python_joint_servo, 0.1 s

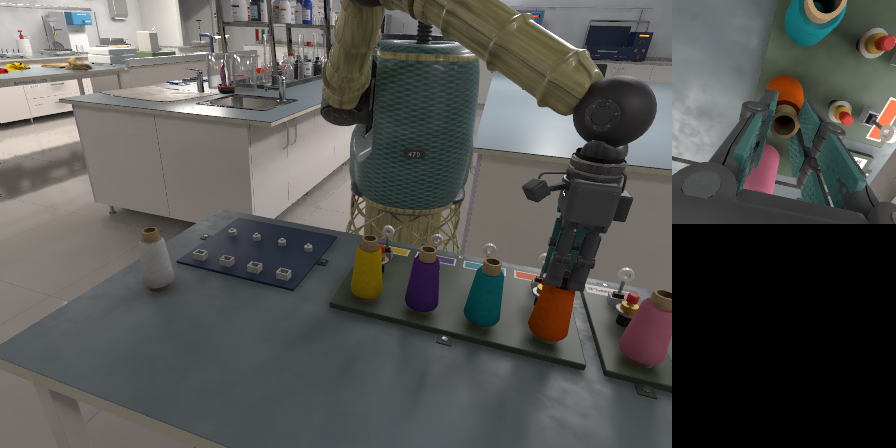R joints 128 -8 44 74 147 64 152, 791 207 138, 1 0 -100, -98 20 0, 24. Torso joints 527. Camera 1363 -63 455, -90 -12 -43, -14 99 3
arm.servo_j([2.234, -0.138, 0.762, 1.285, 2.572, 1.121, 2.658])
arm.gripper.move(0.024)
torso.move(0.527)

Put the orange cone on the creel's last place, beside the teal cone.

arm.servo_j([2.229, -0.139, 0.760, 1.287, 2.570, 1.115, 2.660])
arm.gripper.move(0.016)
